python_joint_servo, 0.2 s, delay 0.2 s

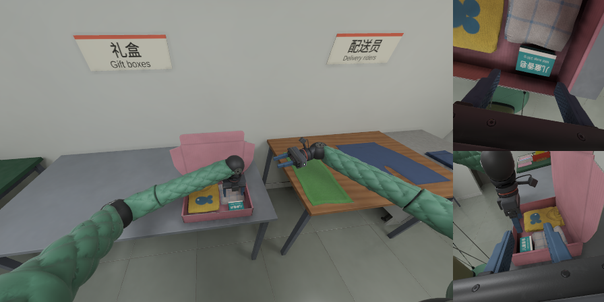R joints 32 63 -42 101 141 -65 -86, 693 -318 293, -4 97 -26, 100 4 0, 44. L joints 49 19 -70 107 53 -103 79, 628 -86 145, 0 0 -100, 4 -100 0, 80. Torso joints 848. Base. Camera 149 -13 819, 78 -6 -62, -8 -100 0
right.servo_j([0.563, 1.106, -0.735, 1.760, 2.461, -1.133, -1.495])
right.gripper.move(0.044)
left.servo_j([0.860, 0.339, -1.228, 1.867, 0.931, -1.790, 1.372])
left.gripper.move(0.080)
torso.move(0.848)
base.move(0.000, 0.000, 0.000)

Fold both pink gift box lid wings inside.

right.servo_j([0.563, 1.106, -0.735, 1.759, 2.462, -1.134, -1.496])
left.servo_j([0.915, 0.374, -1.260, 1.887, 0.991, -1.769, 1.395])
base.move(0.000, 0.000, -0.001)
